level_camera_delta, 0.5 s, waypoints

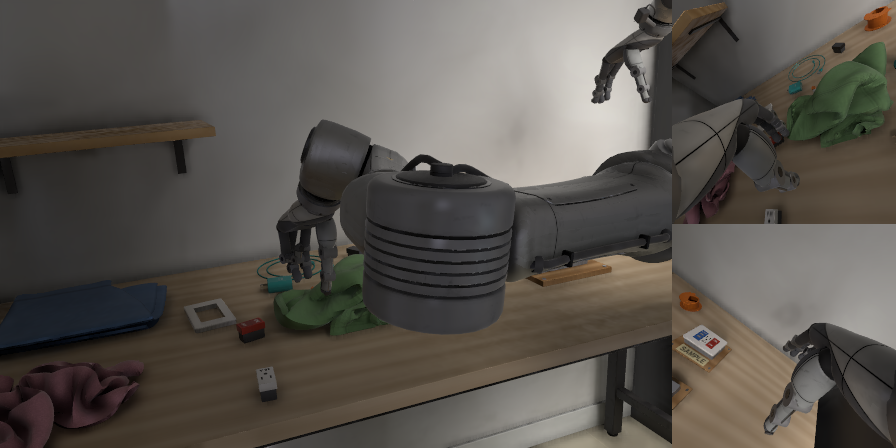R 628 84 1247, 0 100 0, -36 0 93, 104, tips 9 -10 133, 25 112 135, 7 113 135, -11 113 131. L -56 297 807, 0 100 1, 55 1 -83, 59, tips 12 -13 134, 26 -88 135, 6 -89 135, -11 -43 71. Base. Camera 427, -2 25 97, 100 7 0

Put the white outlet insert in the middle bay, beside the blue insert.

R500500500 L435516402499530500499t500500500m500500500r500500500 B500500500
